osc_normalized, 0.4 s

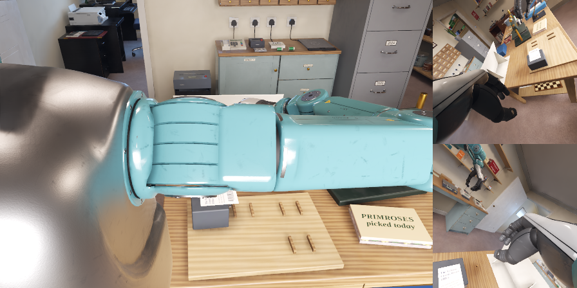R 466 -309 345, 32 39 -86, 56 66 50, 22, tips 15 28 125, 21 65 126, 4 66 126. L 467 152 346, 0 0 -100, -64 76 0, 33, tips 15 -23 125, 21 -70 125, 4 -71 125. Base. Camera -254 -277 755, 85 3 -53, 3 -100 -1

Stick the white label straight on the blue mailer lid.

[0.000, 0.000, 0.000, 0.000, 0.000, 0.000, 0.54, 0.000, 0.000, 0.000, 0.000, 0.000, 0.000, 0.000, 0.000, 0.000, 0.000, 0.000, 0.000, 0.000, 0.000, 0.000, 0.32, 0.000, 0.000, 0.000, 0.000, 0.000, 0.000, 0.000, 0.000, 0.000, -0.051, -0.261, 0.217]
